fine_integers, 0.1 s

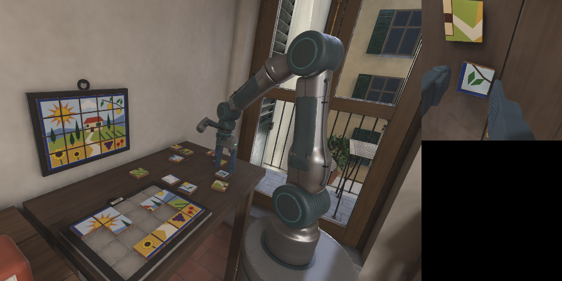R 389 -164 906, 6 -1 -100, 99 -9 6, 61. Base. Camera 28 609 1332, 44 -83 -35, -86 -50 10
38870,-16450,90574,22823,20891,652,6059,0,0,0

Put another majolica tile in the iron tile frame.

38934,-17045,90152,22775,20856,563,6059,19,6,1
